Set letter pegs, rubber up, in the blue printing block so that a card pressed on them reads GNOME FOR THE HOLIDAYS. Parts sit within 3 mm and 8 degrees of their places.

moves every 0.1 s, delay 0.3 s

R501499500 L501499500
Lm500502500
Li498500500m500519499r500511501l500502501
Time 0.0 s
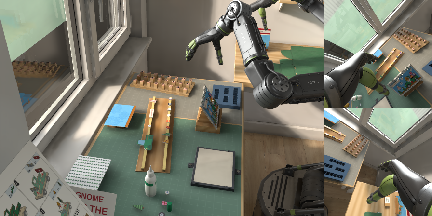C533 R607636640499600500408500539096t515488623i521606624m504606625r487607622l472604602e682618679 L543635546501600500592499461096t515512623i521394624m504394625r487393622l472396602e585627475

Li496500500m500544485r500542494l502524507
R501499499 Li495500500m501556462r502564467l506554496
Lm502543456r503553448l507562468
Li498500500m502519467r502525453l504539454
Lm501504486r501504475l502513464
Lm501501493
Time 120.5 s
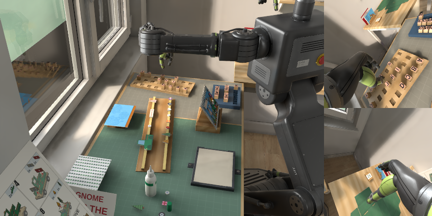C533 R629619669499600500460500592096t515488623i521606624m504606625r487607622l472604602e710602646 L504684633501600500435501424015t515475624i515432626m506457574r490460566l478461560e494618545

L459522509501485501500
L476523505500491501500
L492521502
L500513500
hold
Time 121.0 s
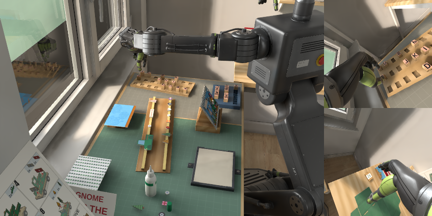C533 R629619669499600500460500592096t515488623i521606624m504606625r487607622l472604602e710602646 L475691639501600500465500406016t515475624i516431626m506457574r490460566l478461560e496623554

hold
hold
hold
hold
hold
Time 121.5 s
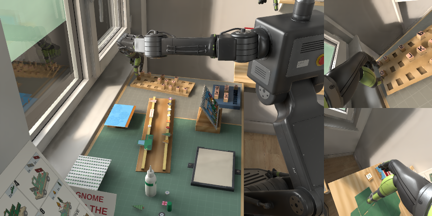C533 R629619669499600500460500592096t515488623i521606624m504606625r487607622l472604602e710602646 L473697639500600500467500405016t515475624i516431626m506457574r490460566l478461560e497626556

L502498500
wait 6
L501502500
L501505500
L501508500
L501510500t500495500i500506500
L502509500
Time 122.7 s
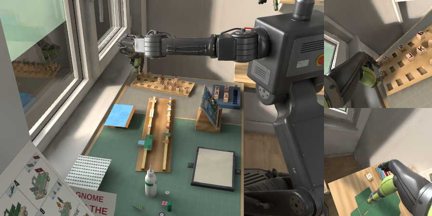C533 R629619669499600500460500592096t515488623i521606624m504606625r487607622l472604602e710602646 L473698640500600500467500406016t515475624i516431626m506457574r490460566l478461560e497626556

L501506500t500495500i500507500
Lt500496500i500507500
L501499499t500496500i500507500
Lt500496500
Lt500496499i501506498
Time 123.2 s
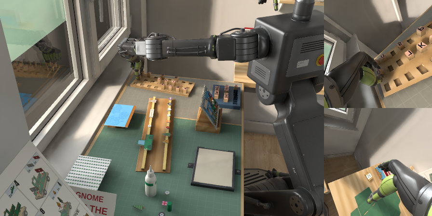C533 R629619669499600500460500592096t515488623i521606624m504606625r487607622l472604602e710602646 L473703640500600500467500406008t515470624i516437626m506457574r490460566l478461560e498629558

Lt501492497i502509496m500500498r500499498l501500498
Lt501488496i502513495m501500497r500500497
L501497499i502511496l501500497
L501488499t501487496i502512496m500500497r500500497
L501477499m500500497r500500497l501500498e497485496
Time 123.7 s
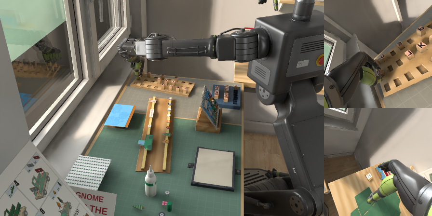C533 R629619669499600500460500592096t515488623i521606624m504606625r487607622l472604602e710602646 L473703640500600500467500406006t515470624i516441626m506457573r490460565l479461559e498630558

L507468498500502500500t501488497m500500497r500500497l500500498
L516465496500505500500
L533471491500511500500i501512496m500500497r500500497l500500498
L548477487500517500500
L557483484500520500500m500500497r500499497l500499498
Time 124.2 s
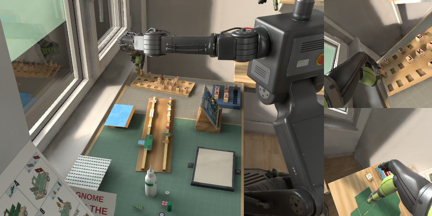C533 R629619669499600500460500592096t515488623i521606624m504606625r487607622l472604602e710601646 L475692640500600500465500406005t515469624i516441626m507457568r490460561l479460555e497624555

L559488484500520500500e497492486
L560491484500520499500m500500497l500499498e498492491
L561492484499521499500
L561494484499521500500m500499498r499499499l500499499
L561495484500521500500
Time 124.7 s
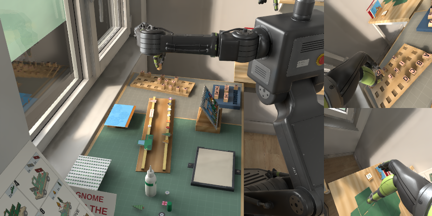C533 R629619669499600500460500592096t515488623i521606624m504606625r487607622l472604602e710602646 L502683632499600501437500422005t515469624i516441626m507456565r490459557l478460553e494618544

L561495484500521499500
L560496484499521499500m500499500r500498499e502497515
Re501498499 L560498484499521499500e504496520
L560499485500521500500e505499525
L560501484500521500500e507501529
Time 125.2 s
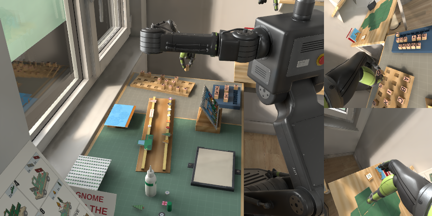C533 R629619669499600500460500592096t515488623i521606624m504606625r487607622l472604602e710602646 L535680624499600500412500453006t515469624i516441626m507455563r490458556l478458551e494616544

L560501484500521499500e511499535
L560504483500520499500
L559506483500520500500
L554513485500518500500
L546521488500516499500e523513539
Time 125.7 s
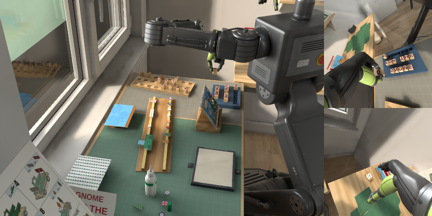C533 R629619669499600500460500592096t515488623i521606624m504606625r487607622l472604602e711601646 L568681616500600500400500491006t515469624i516441626m507455563r490457556l478458551e497615559

L529524492500510499500e517512526
L511522496
L501513498
hold
hold
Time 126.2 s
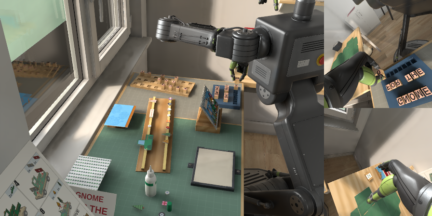C533 R629619669499600500460500592096t515488623i521606624m504606625r487607622l472604602e710601646 L591691610499600500402499518006t515469624i516441626m507455563r490457556l478458551e508620579

L500499499500501500500
hold
L500500499500500500500
hold
L499499499
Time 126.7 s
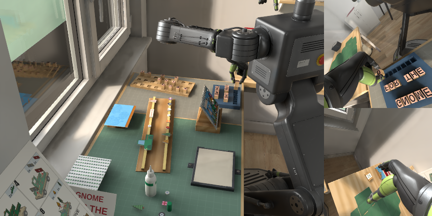C533 R629619669499600500460500592096t515488623i521606624m504606625r487607622l472604602e710601646 L591693610500600500402500519006t515469624i516441626m507455563r490457556l478458551e508622580

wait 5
L499500499
hold
hold
hold
hold
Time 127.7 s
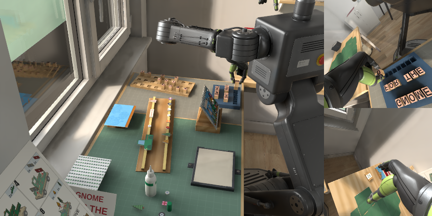C533 R629619669499600500460500592096t515488623i521606624m504606625r487607622l472604602e711601646 L591693610500600500402500519006t515469624i516441626m507455563r490457556l478458551e508622580

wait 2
L500501498
L499504498500500501500
L499509498
L500512499
L500511499
L500510499
L500508499
